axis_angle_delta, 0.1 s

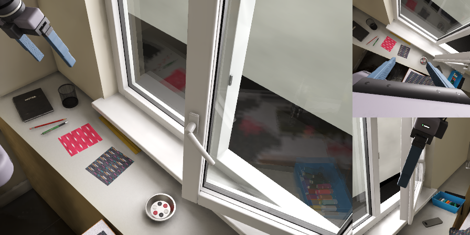R 369 -105 1393, 35 -2 -94, 33 -93 15, 109. Camera 84 -879 1910, 50 51 -70, 72 -70 1

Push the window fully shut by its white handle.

position: 0.9 -4.1 -1.5; rotation: -0.26 -0.95 0.19 5.2; gripper: 9.9
